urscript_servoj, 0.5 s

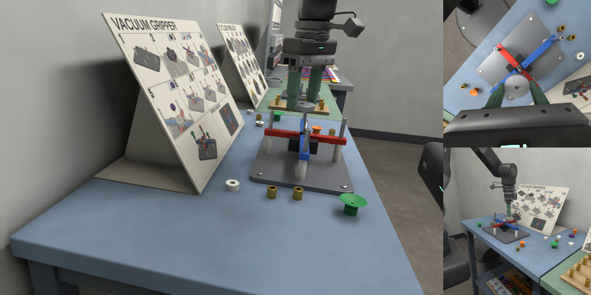R joints -17 27 103 0 50 -129, 459 55 123, 0 0 -100, 55 84 0, 53. Torso joints 469. Camera 426 703 257, 27 -89 -36, -95 -31 5
servoj([-0.3015, 0.4740, 1.7899, -0.0057, 0.8792, -2.2559])
rq_move(133)
set_torso([0.469])

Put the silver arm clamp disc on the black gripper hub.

servoj([-0.3594, 0.4699, 1.8272, 0.0004, 0.8479, -2.2021])
rq_move(151)
